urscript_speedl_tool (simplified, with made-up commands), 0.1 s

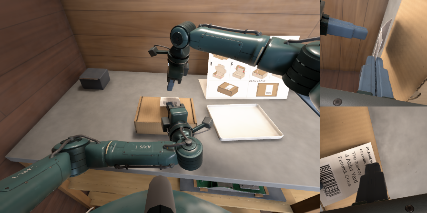R 39 330 466, -13 98 15, 7 -15 99, 0. L 34 347 372, -17 17 97, 1 99 -17, 0. Base. Head 0 43. Camera 475, 0 68 73, 100 0 0

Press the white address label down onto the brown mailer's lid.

right: speedl(in_tool([-0.001, 0.002, 0.021, 0.00, 0.00, 0.00]), a=5)
right: rq_move(254)
left: speedl(in_tool([-0.009, 0.060, 0.013, 0.00, 0.09, 0.02]), a=5)
left: rq_move(254)
set_base([0.000, 0.000, 0.00])
set_head([0.00, 0.00])
